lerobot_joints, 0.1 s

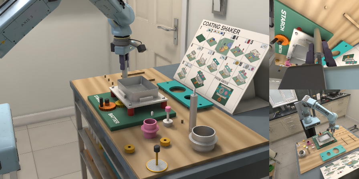R joints 3 48 36 86 -50 66 -108, 613 181 996, 1 0 -100, 75 66 0, 21. Torso joints 579. Camera 201 -891 1367, 36 85 -38, 92 -40 -2
{"j1.pos": 3.0, "j2.pos": 48.0, "j3.pos": 36.0, "j4.pos": 85.8, "j5.pos": -49.8, "j6.pos": 66.2, "j7.pos": -107.9, "grip.pos": 29, "t1.pos": 579.4}

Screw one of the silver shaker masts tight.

{"j1.pos": -0.2, "j2.pos": 46.3, "j3.pos": 30.8, "j4.pos": 86.2, "j5.pos": -44.7, "j6.pos": 64.1, "j7.pos": -83.8, "grip.pos": 0, "t1.pos": 579.5}
